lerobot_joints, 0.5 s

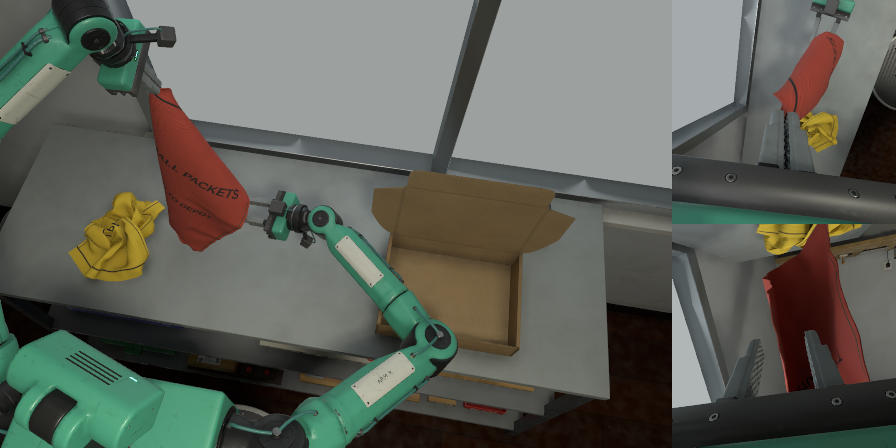R joints 60 42 -71 94 138 -36 105, 630 -34 212, 11 97 -20, -99 11 -1, 40. L joints 132 16 -86 62 112 -107 -38, 611 65 672, 27 -10 -96, -96 -1 -27, 2. Torso joints 711. Base. Camera 5 -367 1457, 45 8 -89, 17 -98 0
{"right_j1.pos": 60.4, "right_j2.pos": 41.5, "right_j3.pos": -71.3, "right_j4.pos": 93.9, "right_j5.pos": 138.5, "right_j6.pos": -36.1, "right_j7.pos": 105.0, "right_grip.pos": 36, "left_j1.pos": 131.7, "left_j2.pos": 15.6, "left_j3.pos": -86.0, "left_j4.pos": 61.6, "left_j5.pos": 111.5, "left_j6.pos": -106.6, "left_j7.pos": -37.9, "left_grip.pos": 2, "t1.pos": 711.2, "forward.pos": 0.0, "left.pos": 0.0, "turn_left.pos": 0.0}

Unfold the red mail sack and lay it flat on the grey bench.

{"right_j1.pos": 62.4, "right_j2.pos": 34.1, "right_j3.pos": -76.6, "right_j4.pos": 92.8, "right_j5.pos": 132.2, "right_j6.pos": -24.6, "right_j7.pos": 111.6, "right_grip.pos": 36, "left_j1.pos": 131.7, "left_j2.pos": 15.6, "left_j3.pos": -86.0, "left_j4.pos": 61.6, "left_j5.pos": 111.5, "left_j6.pos": -106.6, "left_j7.pos": -37.8, "left_grip.pos": 5, "t1.pos": 711.3, "forward.pos": 0.0, "left.pos": -0.1, "turn_left.pos": 0.0}
